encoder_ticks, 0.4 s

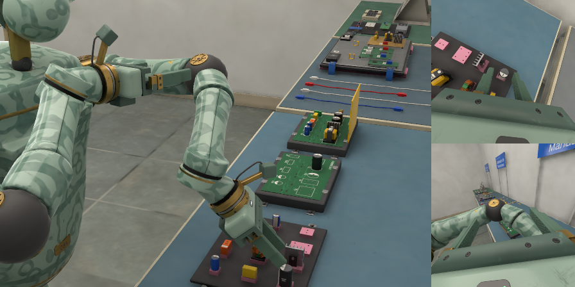R joints 105 33 -62 142 59 -59 -104, 373 60 1218, 41 91 -6, 91 -40 10, 110. L joints 114 -2 -111 79 -143 94 75, 627 -18 933, 62 18 -76, 28 -96 -1, 41. Torso joints 239. Base. Camera 827 -923 1541, -31 87 -40, 94 34 1
3243,2429,1340,3668,2723,1379,868,110,3348,2030,790,2948,418,3113,2901,41,239,0,0,2048

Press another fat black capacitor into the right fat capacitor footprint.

3242,2429,1340,3668,2722,1379,867,110,3336,2028,792,2941,411,3095,2899,41,239,0,0,2048
